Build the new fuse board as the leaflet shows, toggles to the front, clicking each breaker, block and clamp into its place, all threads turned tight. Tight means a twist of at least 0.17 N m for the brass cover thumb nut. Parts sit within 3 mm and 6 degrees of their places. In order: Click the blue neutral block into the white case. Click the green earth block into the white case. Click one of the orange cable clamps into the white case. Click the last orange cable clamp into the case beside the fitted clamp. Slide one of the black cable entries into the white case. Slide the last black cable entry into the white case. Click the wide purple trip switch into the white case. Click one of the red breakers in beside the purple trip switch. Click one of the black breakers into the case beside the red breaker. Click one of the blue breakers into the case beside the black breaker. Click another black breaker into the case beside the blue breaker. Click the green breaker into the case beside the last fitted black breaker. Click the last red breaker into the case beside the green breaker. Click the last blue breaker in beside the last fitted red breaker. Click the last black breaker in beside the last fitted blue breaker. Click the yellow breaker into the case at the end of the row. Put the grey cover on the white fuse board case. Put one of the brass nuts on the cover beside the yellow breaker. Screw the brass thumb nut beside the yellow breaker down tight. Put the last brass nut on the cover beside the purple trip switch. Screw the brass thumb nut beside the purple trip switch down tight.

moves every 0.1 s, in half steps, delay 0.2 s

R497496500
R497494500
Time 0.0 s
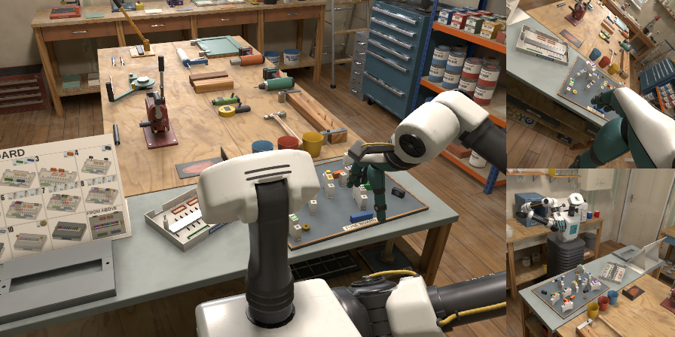C532 R550621422500600500475500597096t515488623i521606624m504606625r487607622l472604602e617602356

R496486498e505496504
R496474498e506482501
R498462497e507468500
R498454497502500499500e506458498
R496446498e503448493
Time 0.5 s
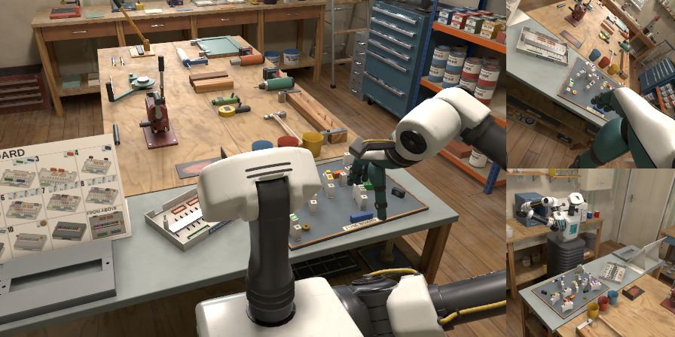C532 R550618421499600500475500597096t515488623i521606624m504606625r487607622l472604602e616599355

R496438498e498438487
R496444501e500444493
R497448502e503452498
R497454502e507458503
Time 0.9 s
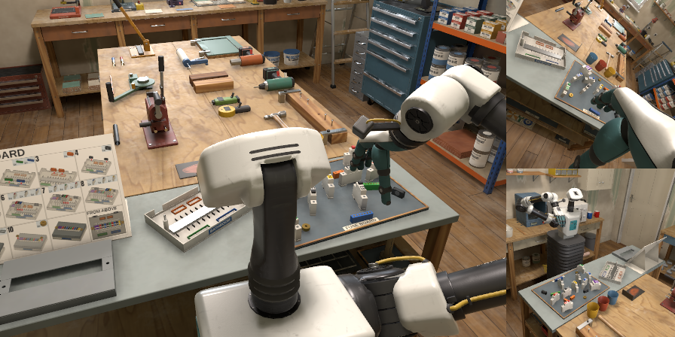C532 R551608421500600501475499597096t515488623i521606624m504606625r487607622l472604602e616588352

R497452502e506456501
R496450501e504452499
R496450501e504452499
R496454501e507456503
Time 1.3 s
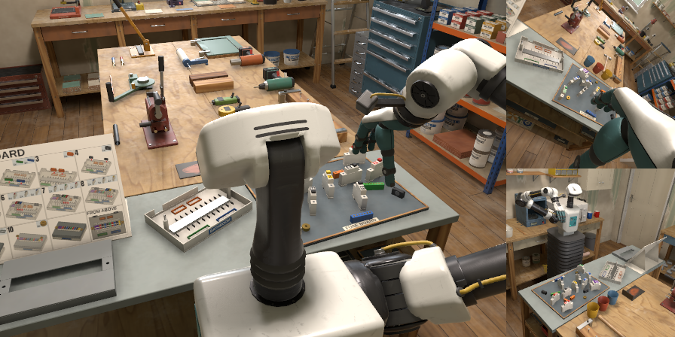C532 R551599421500600501475499597096t515488623i521606624m504606625r487607622l472604602e615576350

R494454502e505456504
R494452502e505456504
R495450503e505454504
R497450502e506456505
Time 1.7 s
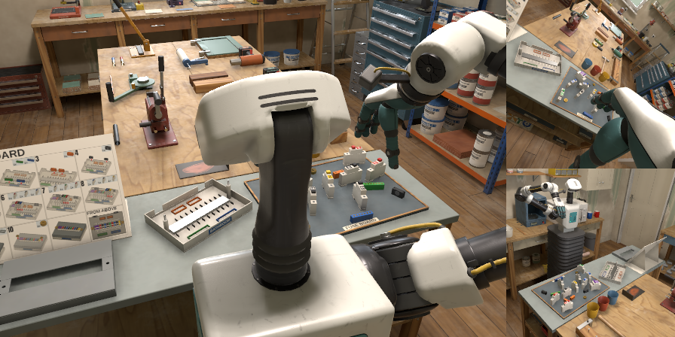C532 R551590421500600501475499597096t515488623i521606624m504606625r487607622l472604602e615565349

R497454502e507458507
R495452503e506458505
R495452503e505456504
R495454503e506460505
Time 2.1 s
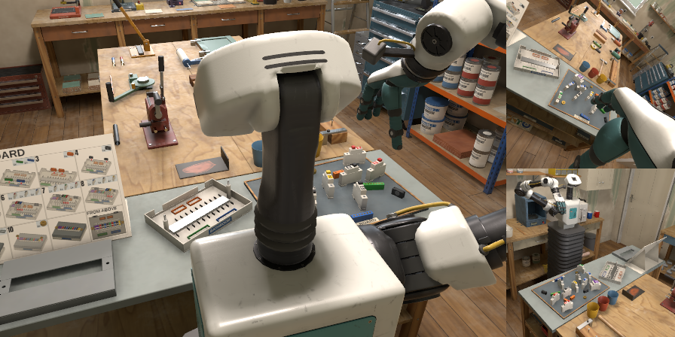C532 R551580421500600501475499597096t515488623i521606624m504606625r487607622l472604602e615554349

R494454502e506460505
R494452502498500501500e506460505
R497456502e507464507
R497466502e511474512
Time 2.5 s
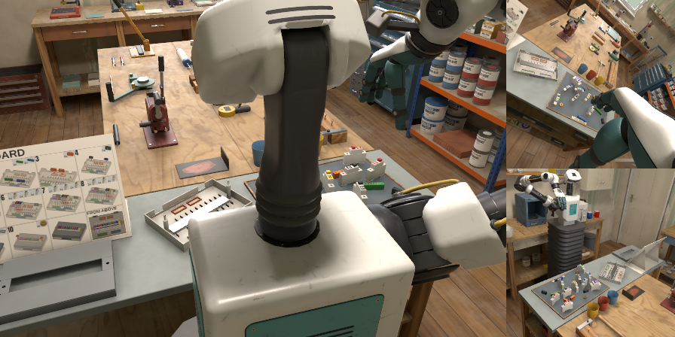C532 R550571421500600501475499597096t515488623i521606624m504606625r487607622l472604602e614544348

R495476503e513484515
R495486503e511494512
hold
hold
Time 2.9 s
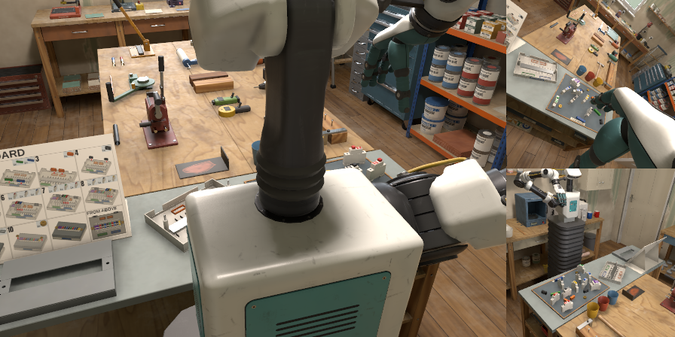C532 R550564421499600500475500597096t515488623i521606624m504606625r487607622l472604602e615537349

hold
hold
hold
hold
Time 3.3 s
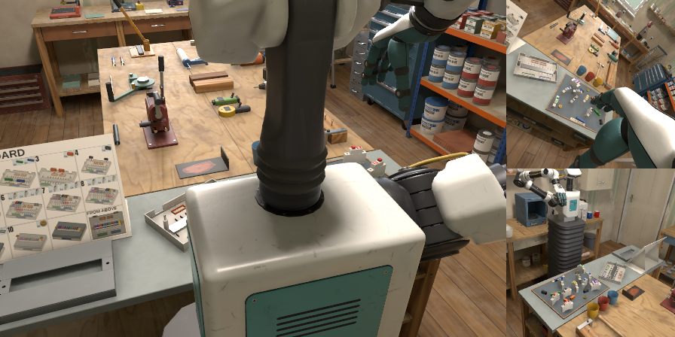C532 R550564421499600500475500597096t515488623i521606624m504606625r487607622l472604602e615536349

hold
R493496500498502501500
R490496500496504505500
R487496499494504509500
R487496499491506511500
R484496499489508513500
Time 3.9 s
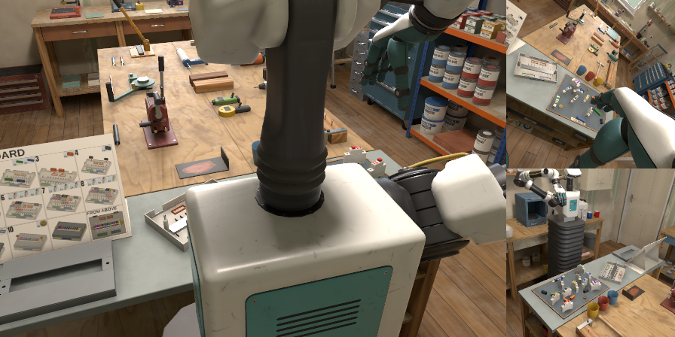C532 R550564421498600499476500597096t515488623i521606624m504606625r487607622l472604602e615536349

R482496498489510515500
R478496496487510519500
R477494495483512522500
R477492495482514523500
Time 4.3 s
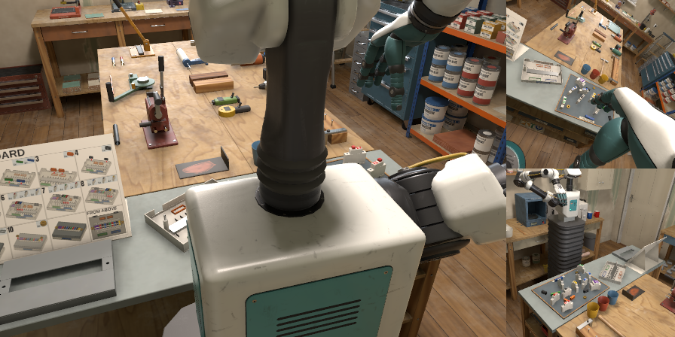C532 R547564420489599493481505598096t515488623i521606624m504606625r487607622l472604602e615536351

R475492496479516525500
R472490495477518526500
R472488495474520528500
R471486494472522530500
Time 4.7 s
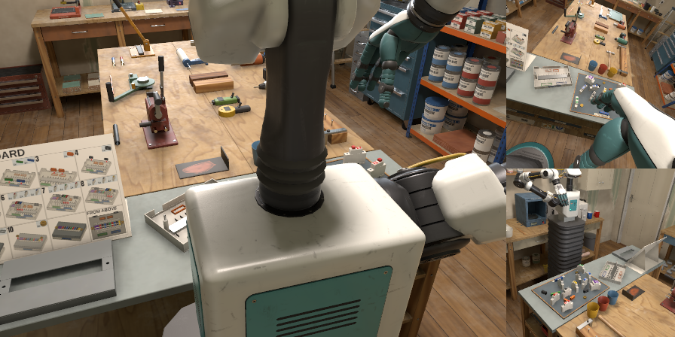C532 R543563418472594483489515598096t515488623i521606624m504606625r487607622l472604602e616538354

R471484494468522530500
R470480496463524531500
R472478498462526532500
R473476500457528533500
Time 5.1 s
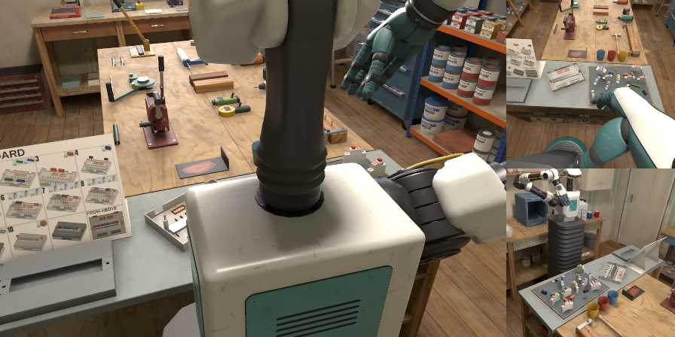C532 R537561416451582471498532595096t515488623i521606624m504606625r487607622l472604602e617539357

R476474500454528532500
R477472502450528533500
R478468503447528533500
R483466507443528530500
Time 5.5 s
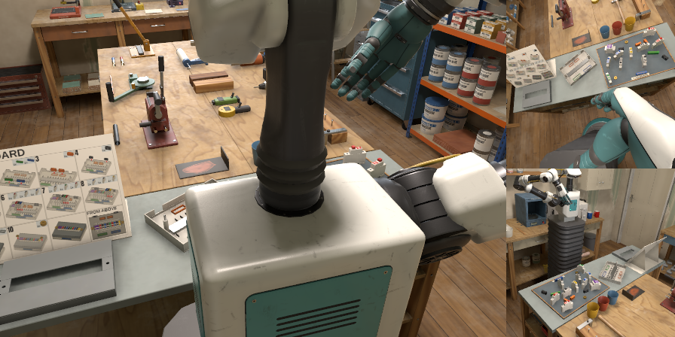C532 R532555416428559462505558581096t515488623i521606624m504606625r487607622l472604602e618541362

R485464510439528531500
R489464513435528529500
R494464516432528529500
R498462521428526526500
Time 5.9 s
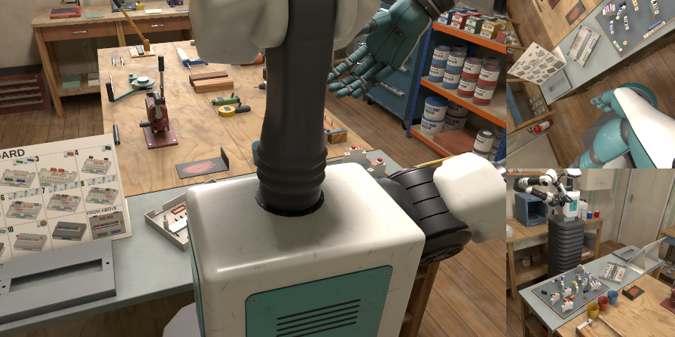C532 R528548417411525462502585552096t515488623i521606624m504606625r487607622l472604602e619545367

R502462523424524527500
R507464527421522524500
R512466531419520523500
R515468536415518521500
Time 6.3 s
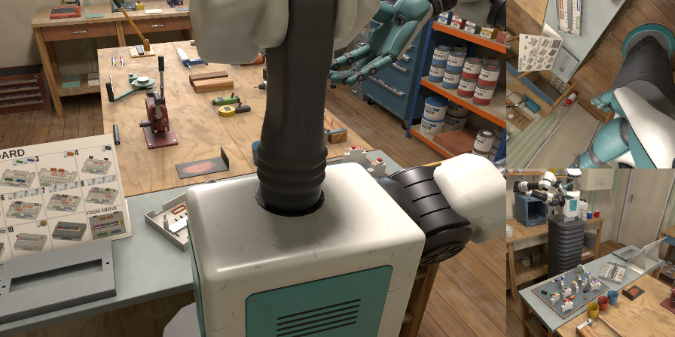C532 R528540421404491475489599506096t515488623i521606624m504606625r487607622l472604602e621550372

R519472541413516520500
R524476544413514520500
R527480549411512519500
R528486554411510519500
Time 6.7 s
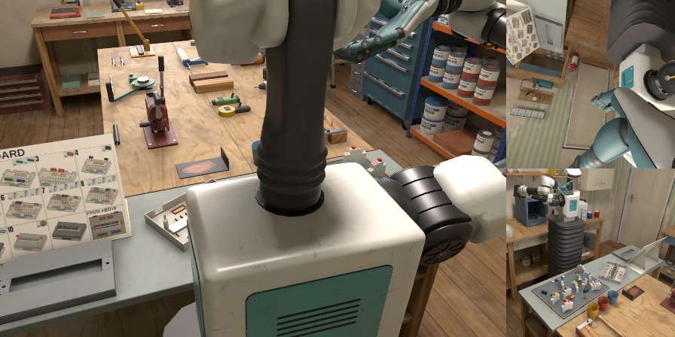C532 R532533428405469500473584454096t515488623i521606624m504606625r487607622l472604602e621555376

R530492560411508516500
R532498566409510518500
R531504571409512518500
R529512580407514517500
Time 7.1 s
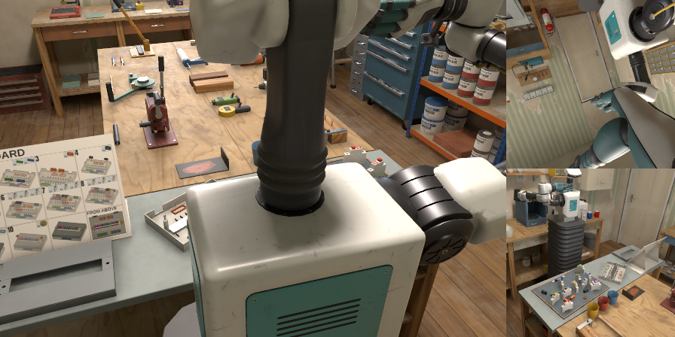C532 R538530440410466528460538417096t515488623i521606624m504606625r487607622l472604602e622562380

R530522587407516517500
R529530592407518514500
R529540600406524515500
R532550607404530517500
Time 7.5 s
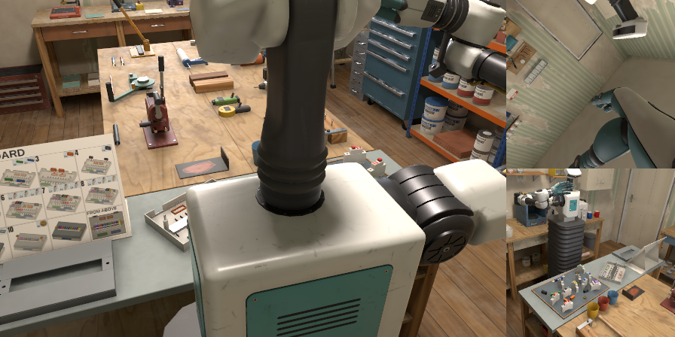C532 R546534457417482553451477416096t515488623i521606624m504606625r487607622l472604602e623569383

R536556607408534519500
R542562605412538521500
R547564597422542521500
R550562587431544520500
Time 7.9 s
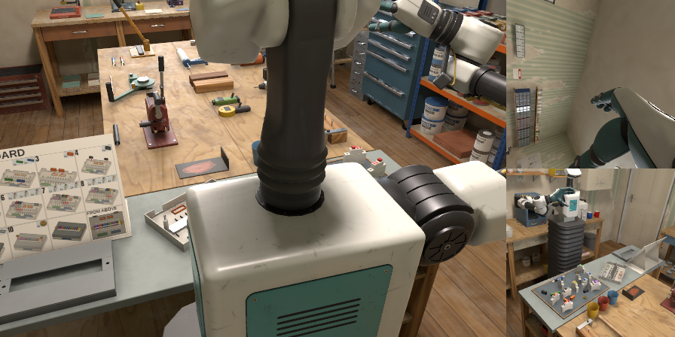C532 R553545478429513569446427458096t515488623i521606624m504606625r487607622l472604602e623573384

R554560580441546517500
R555558571452548512500
R556552561467550501500
R557540550479550488500
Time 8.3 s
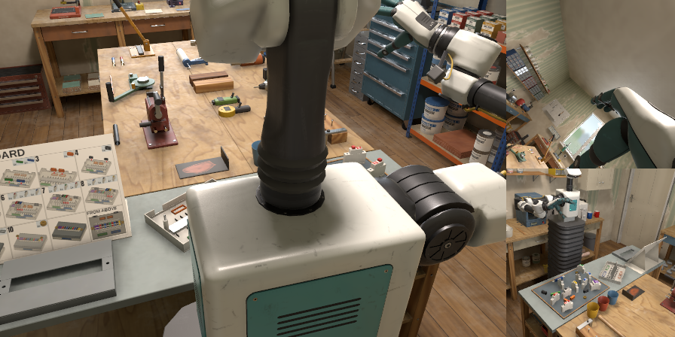C532 R564559496445540573454412514096t515488623i521606624m504606625r487607622l472604602e623577384

R558526540490550473500
R558510530499544461500e500502503
R557496518505538455500e498508501
R557488511504530458500e497514502
